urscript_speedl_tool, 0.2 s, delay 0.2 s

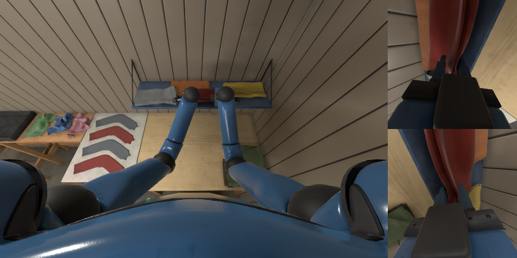R 138 569 576, 0 75 66, 0 -66 75, 32. L -10 570 575, 0 75 66, 0 66 -75, 32. Base. Head 0 58. Camera 968, 0 85 53, 100 0 0

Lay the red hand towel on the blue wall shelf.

speedl(in_tool([-0.052, -0.064, -0.052, 0.31, -0.03, -0.03]), a=5) # right
rq_move(169) # right
speedl(in_tool([-0.013, 0.060, -0.049, -0.31, 0.00, -0.02]), a=5) # left
rq_move(168) # left
set_base([0.000, 0.000, 0.00])
set_head([0.00, 0.00])
